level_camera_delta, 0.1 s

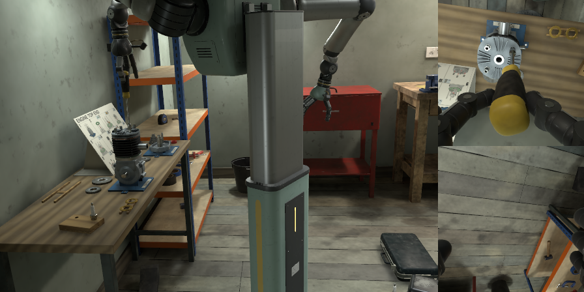R 419 394 1838, -23 96 13, -96 -21 -18, 117, tips 0 -68 145, 23 67 147, 0 67 147, -23 67 147. L -368 148 1561, -1 100 1, -8 1 -100, 24, tips 0 21 144, 23 -82 144, 0 -21 146, -23 -77 145. Base. Camera 596, -1 27 96, 100 5 0

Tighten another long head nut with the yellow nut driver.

R500500500500500500501t500499500i500499500m500500500r500499500 L500504500500505500486t500475489i500500500m500539478r500500500 B500500500
